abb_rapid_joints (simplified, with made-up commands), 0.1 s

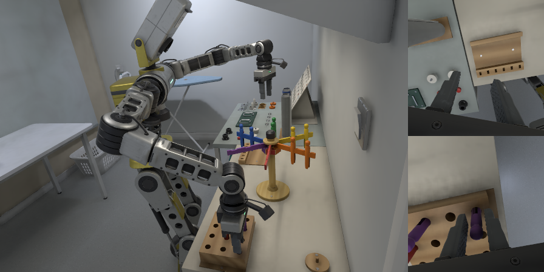R joints 65 93 -93 90 -89 62 14, 307 -554 72, 0 0 -100, -29 -96 0, 25. L joints 97 22 -87 76 94 -97 -168, 517 98 282, 1 0 -100, -66 -75 0, 45. Torso joints 466. Base. Camera 301 -1077 628, -7 91 -40, 99 2 -13
T_ROB_R: MoveAbsJ [64.7,92.7,-92.8,90.1,-88.9,62.0,13.8], v10, fine, tool0;
T_ROB_R: g_MoveTo 25.0;
T_ROB_L: MoveAbsJ [96.7,22.3,-86.6,75.8,94.3,-96.9,-167.7], v10, fine, tool0;
T_ROB_L: g_MoveTo 44.6;
Set_torso [465.6];
Set_base [0.0,0.0,0.0];

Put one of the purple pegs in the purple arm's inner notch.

T_ROB_R: MoveAbsJ [64.7,92.8,-92.7,90.2,-88.9,62.1,13.8], v20, fine, tool0;
T_ROB_R: g_MoveTo 0.0;
